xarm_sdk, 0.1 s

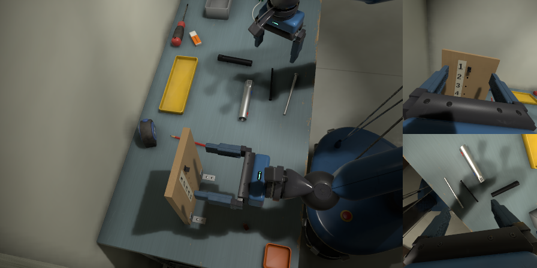R 458 -34 161, 2 1 -100, 94 -34 1, 94. L 532 355 208, 100 6 0, 6 -100 0, 94. Base. Camera 403 570 836, 23 -41 -88, -95 -28 -12
right.set_servo_cartesian([458.0, -33.9, 161.3, 179.3, -0.7, 70.2])
right.set_gripper_position(850)
left.set_servo_cartesian([532.3, 354.8, 207.6, -55.0, -89.7, -121.3])
left.set_gripper_position(850)
base.move(0.0, 0.0, 0.0)

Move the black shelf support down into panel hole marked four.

right.set_servo_cartesian([458.0, -34.0, 161.3, 179.3, -0.7, 70.2])
left.set_servo_cartesian([534.1, 355.2, 207.2, -52.8, -89.7, -123.5])
left.set_gripper_position(488)
base.move(0.0, -0.1, 0.0)
